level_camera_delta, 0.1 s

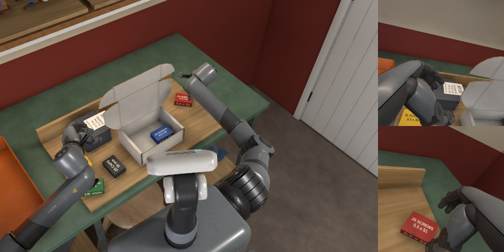R 75 1073 1127, -20 98 3, 13 0 99, 72, tips 17 2 124, 28 90 125, 6 90 124, -13 40 67. L -274 953 767, 44 65 62, 82 0 -58, 59, tips 16 -9 123, 27 -84 125, 6 -85 125, -13 -40 67. Base. Camera 1167, 5 76 65, 100 -6 0

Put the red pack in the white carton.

R499505500500500500501t500500500i500501500m500500500r500500500 L500500500500500500501t500500500i500500500m500500500r500500500
